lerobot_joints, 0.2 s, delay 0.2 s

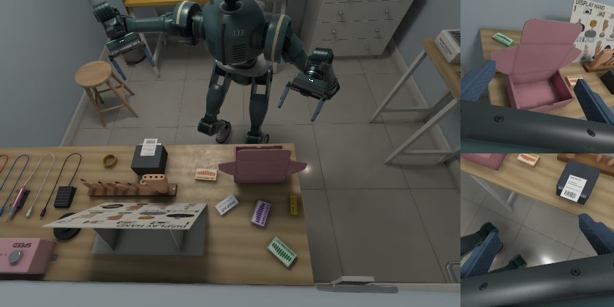R joints 84 73 -45 115 -68 86 -7, 413 -250 302, 37 53 -76, 82 -57 0, 110. L joints 3 51 43 140 -112 83 20, 404 370 271, 92 -15 -37, -12 -99 9, 110. Torso joints 264. Base. Camera 955 362 892, -45 -21 -87, -34 94 -5
{"right_j1.pos": 83.6, "right_j2.pos": 72.9, "right_j3.pos": -45.1, "right_j4.pos": 114.7, "right_j5.pos": -67.9, "right_j6.pos": 85.7, "right_j7.pos": -7.0, "right_grip.pos": 100, "left_j1.pos": 2.8, "left_j2.pos": 50.8, "left_j3.pos": 43.3, "left_j4.pos": 140.0, "left_j5.pos": -112.3, "left_j6.pos": 83.1, "left_j7.pos": 19.8, "left_grip.pos": 100, "t1.pos": 263.6, "forward.pos": 0.0, "left.pos": 0.0, "turn_left.pos": 0.0}

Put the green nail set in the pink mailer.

{"right_j1.pos": 83.6, "right_j2.pos": 72.9, "right_j3.pos": -45.0, "right_j4.pos": 114.6, "right_j5.pos": -67.9, "right_j6.pos": 85.7, "right_j7.pos": -7.0, "right_grip.pos": 100, "left_j1.pos": 2.8, "left_j2.pos": 50.8, "left_j3.pos": 43.3, "left_j4.pos": 140.0, "left_j5.pos": -112.4, "left_j6.pos": 83.1, "left_j7.pos": 19.8, "left_grip.pos": 100, "t1.pos": 263.6, "forward.pos": 19.9, "left.pos": 68.5, "turn_left.pos": -0.3}
